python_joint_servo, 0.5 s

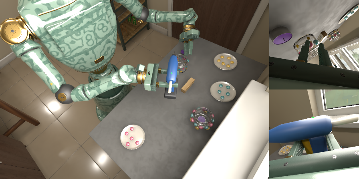R joints 52 3 -68 85 -20 -32 -103, 563 174 1035, 73 68 0, 68 -73 1, 50. L joints -6 26 37 93 115 -97 -101, 393 436 856, 62 -59 -51, 70 13 71, 24. Torso joints 343. Base. Camera 845 -118 1625, -50 19 -84, 57 80 -16
right.servo_j([0.900, 0.049, -1.194, 1.491, -0.351, -0.567, -1.804])
right.gripper.move(0.050)
left.servo_j([-0.108, 0.452, 0.653, 1.626, 2.012, -1.700, -1.769])
left.gripper.move(0.024)
torso.move(0.343)
base.move(0.000, 0.000, 0.000)

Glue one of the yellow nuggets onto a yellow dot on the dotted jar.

right.servo_j([0.900, 0.050, -1.194, 1.493, -0.350, -0.568, -1.804])
right.gripper.move(0.049)
left.servo_j([-0.008, 0.609, 0.586, 1.764, 1.719, -1.728, -1.752])
left.gripper.move(0.044)
